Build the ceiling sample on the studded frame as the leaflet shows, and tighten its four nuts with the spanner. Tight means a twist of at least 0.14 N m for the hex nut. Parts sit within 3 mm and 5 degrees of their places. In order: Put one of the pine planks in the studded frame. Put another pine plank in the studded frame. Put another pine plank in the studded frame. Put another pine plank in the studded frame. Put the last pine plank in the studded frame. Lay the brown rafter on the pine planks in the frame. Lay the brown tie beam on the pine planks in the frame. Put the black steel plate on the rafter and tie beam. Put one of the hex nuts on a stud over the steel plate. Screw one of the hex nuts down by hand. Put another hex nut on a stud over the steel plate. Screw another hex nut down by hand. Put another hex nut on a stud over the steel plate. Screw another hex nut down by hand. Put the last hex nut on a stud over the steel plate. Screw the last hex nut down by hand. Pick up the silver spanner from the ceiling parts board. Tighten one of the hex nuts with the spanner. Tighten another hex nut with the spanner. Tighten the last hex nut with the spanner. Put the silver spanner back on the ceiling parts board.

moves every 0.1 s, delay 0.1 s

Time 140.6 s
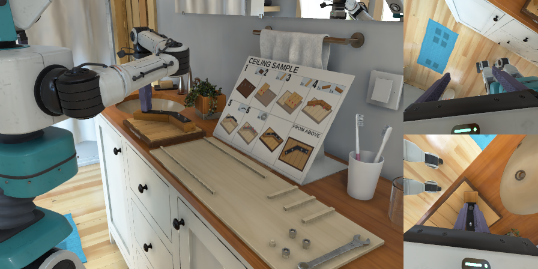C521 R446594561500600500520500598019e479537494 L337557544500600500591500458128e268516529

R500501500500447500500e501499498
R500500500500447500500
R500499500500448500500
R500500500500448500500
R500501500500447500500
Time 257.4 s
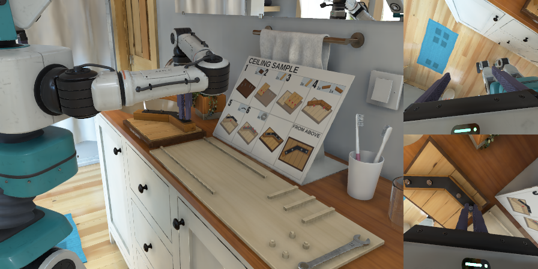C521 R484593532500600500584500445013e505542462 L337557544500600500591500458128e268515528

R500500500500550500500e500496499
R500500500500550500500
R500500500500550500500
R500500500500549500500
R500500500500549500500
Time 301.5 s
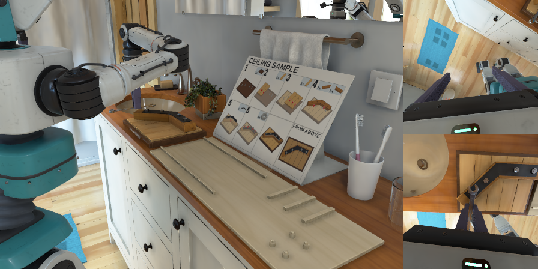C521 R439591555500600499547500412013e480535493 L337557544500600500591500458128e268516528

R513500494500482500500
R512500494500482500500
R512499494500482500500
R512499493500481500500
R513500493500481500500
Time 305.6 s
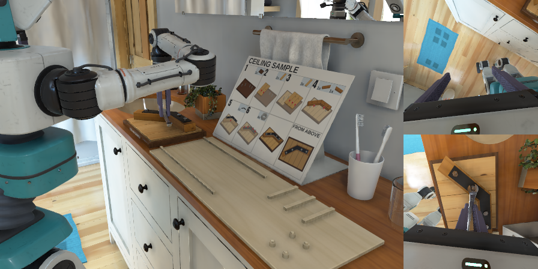C521 R465594543500600500597500525013e497540476 L337557544500600500591500458128e268516528

hold
R498500499500505500500
R495500498500511500500
R493500498500515500500
R492500499500517500500
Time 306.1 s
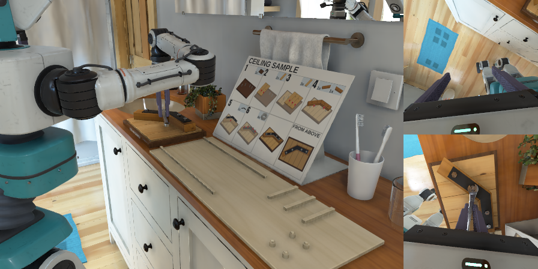C521 R463594542500600500599500515013e497540477 L337557544500600500591500458128e268516528

R491499499500518500500
R491499500500518501500
R491500501500517501500
R491500501500518500500e498496502
R491500502500518500500
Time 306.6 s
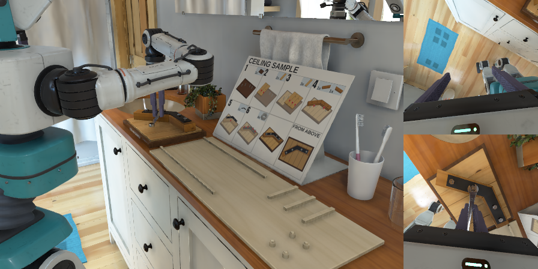C521 R458594542500600500598500481013e495539479 L337557544500600500591500458128e268516528

R492499502500518500500
R492500503500518501500
R492500504500517501500
R493500504500517500500
R493500505500518500500
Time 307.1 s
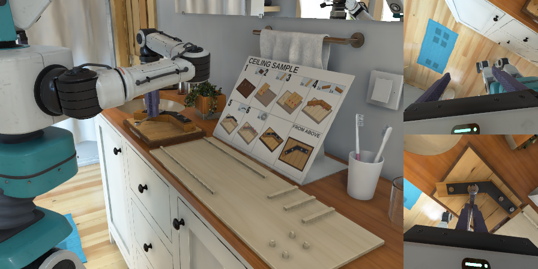C521 R454594544500600499586500449013e493539482 L337557544500600500591500458128e268516528

R493500506500518500500
R493500506501518500500
R494500506501518500500
R495500506500517500500
R496499506500514500500e496495503
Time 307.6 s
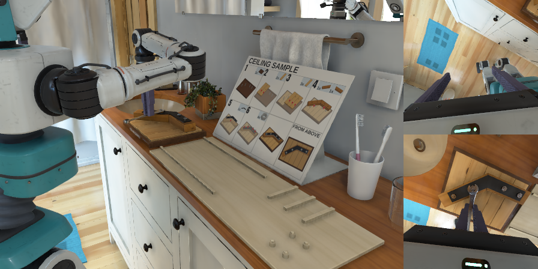C521 R450594547500600500564500423013e490539485 L337557544500600500591500458128e268516528

R497500505500511500500
hold
R500500501501502500500
hold
R501500500500501500500
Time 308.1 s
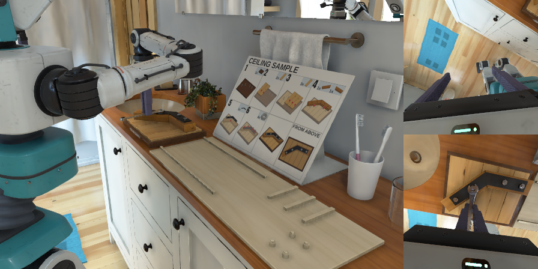C521 R448594548500600500554500416013e489538486 L337557544500600500591500458128e268516528

hold
hold
R500500502500504500500
R498500504500508500500
R498500505500511500500
R498500505500511500500
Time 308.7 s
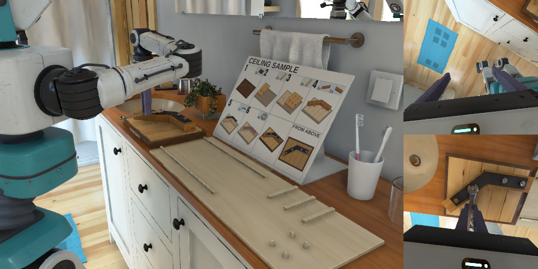C521 R448594549500600500546500411013e488538487 L337557544500600500591500458128e268516528

R499500505500510500500
R499500504500508500500
R500500503500505500500
hold
hold
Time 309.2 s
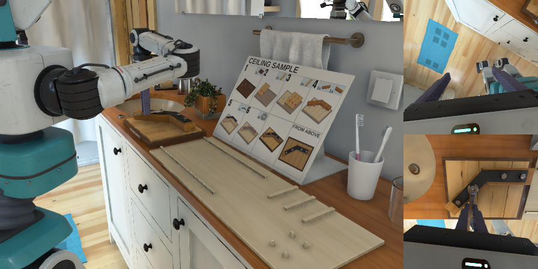C521 R447594551499600499537500407013e487538488 L337557544500600500591500458128e268516528

R501500501
R501500499501498499500
R501500497501495499500
R500499496500496500500
R497498496
R496498496
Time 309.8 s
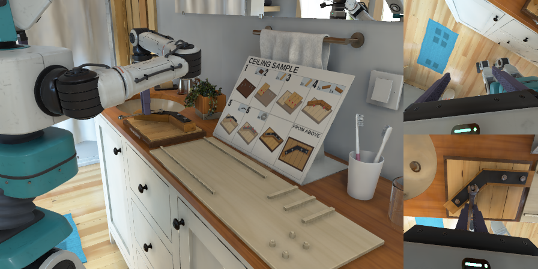C521 R447594550500600500541500409013e488538487 L337557544500600500591500458128e268516528

R496498496
R496498496
R497498497
R498498498
hold
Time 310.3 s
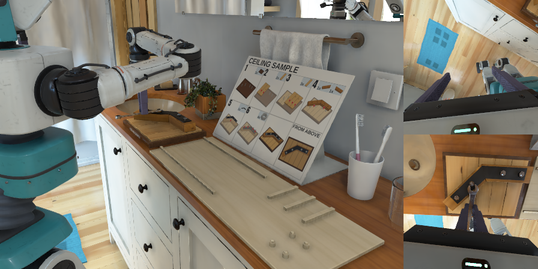C521 R445593548500600500541500409013e488537487 L337557544500600500591500458128e268516528

hold
hold
R502495499500498500500
R505491497500495500500
R510493493500491500500
R514498490500487500500
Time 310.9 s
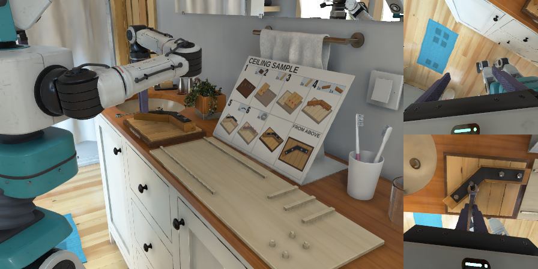C521 R447591547500600500546500411013e489536485 L337557544500600500591500458128e268516528

R517500489500485500500
R519500488499484500500
R519499488499484500500
R519500488500483500500
R519500488500483500500e512499483
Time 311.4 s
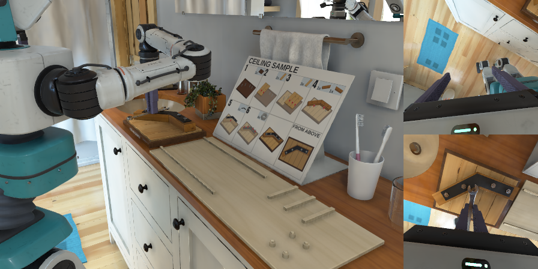C521 R456590540500600500570500429013e496538477 L337557544500600500591500458128e268516528

R519500487499484500500
R518499488500484500500
R519499488500483500500
R519499488500483499500
R519500488499484499500
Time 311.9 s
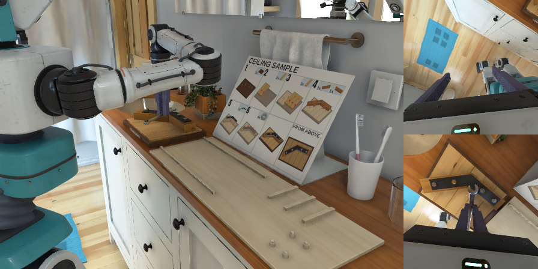C521 R467590533500600500589500455013e502539468 L337557544500600500591500458128e268516528

R517500488499486500500
R515500490500487500500
R511502493500490500500
R507503495500494500500
R503502498500497500500
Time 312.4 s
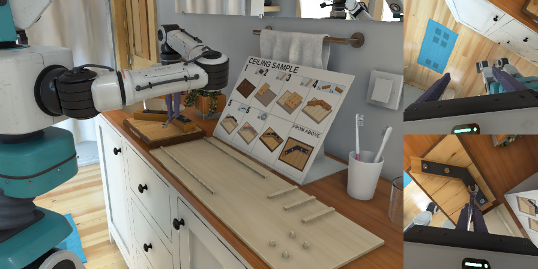C521 R475591528500600500597500478013e505540461 L337557544500600500591500458128e268516528

hold
R500500500
hold
R500500500500500499500
R499502499500500495500
R498505498501500490500
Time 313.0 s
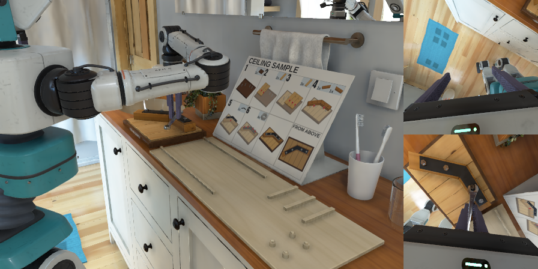C521 R475592528502600500598498479013e505540462 L337557544500600500591500458128e268516528

R499506499501500487500
R500505500501500488500
R500503500
R501501500
R502500500
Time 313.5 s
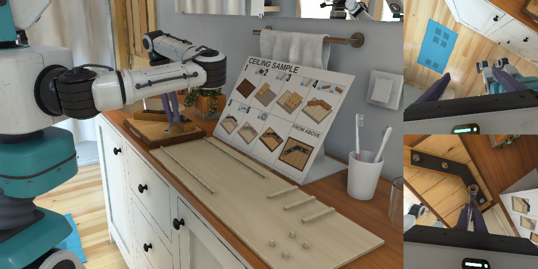C521 R475594527519598501596482479013e504539465 L337557544500600500591500458128e268516528

R502500500500500502500
R501500500499500508500
R501500500499500513500e505503489
R500500501499501511500
R500500501499501507500
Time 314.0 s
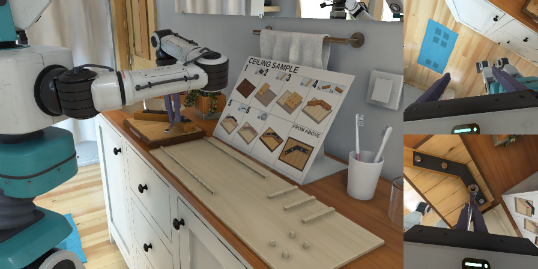C521 R475594527504600500598496480013e505541461 L337557544500600500591500458128e268516528

R500500502500501503500
hold
R500500501
hold
hold
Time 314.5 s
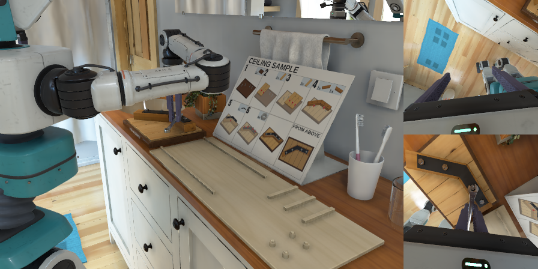C521 R475594528500600500598500479013e506541461 L337557544500600500591500458128e268516528

hold
R498500500500505500500
R495500501500511500500
R493500502500515500500
R492500503500518500500
R492500503500518500500
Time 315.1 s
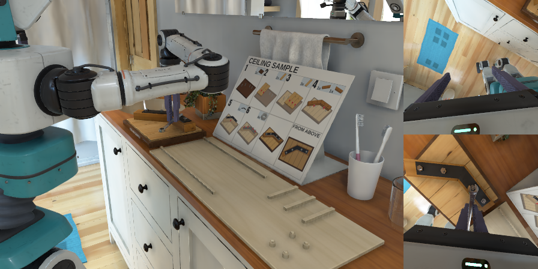C521 R473594529500600500593500462013e505541463 L337557544500600500591500458128e268516528

R492500504500518500500
R493500504500518501500e497497506
R493500505500518501500e497497506
R494500505500519500500e497498506
R494500506500519500500e496497507
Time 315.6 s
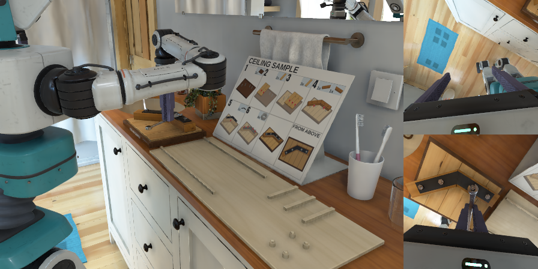C521 R468594531500600500575500434013e503540466 L337557544500600500591500458128e268516528

R495500506500519500500
R495500507500518500500
R497500505500514500500
R499500504500509500500
R499500503500508500500
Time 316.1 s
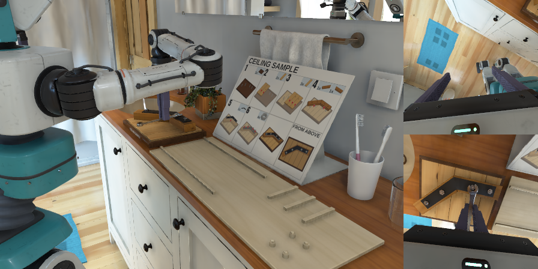C521 R465594534500600500553500415013e501539470 L337557544500600500591500458128e268516528

R499500503500508500500
R500500503500508500500
R500500503500507500500
R500500503500508500500
R500500503500508500500
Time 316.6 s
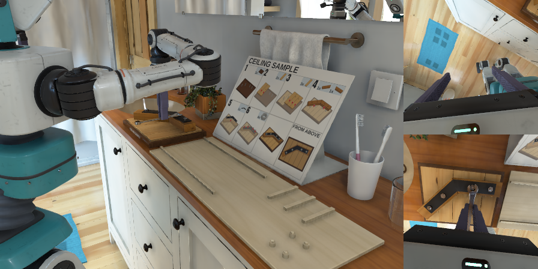C521 R464594536500600500544500410013e500539471 L337557544500600500591500458128e268516528

R500500500500500500500
hold
hold
hold
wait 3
R501500498500498500500
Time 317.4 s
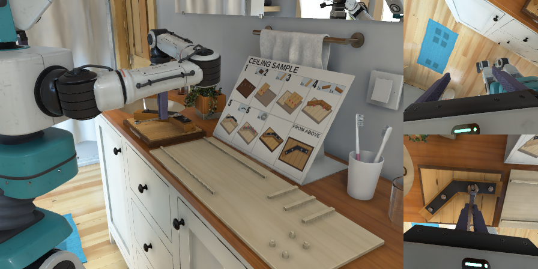C521 R464594536500600500542500409013e500539471 L337557544500600500591500458128e268516528

R502500497500497500500
R500500497500498500500
R498500496
R497499495
R497498496
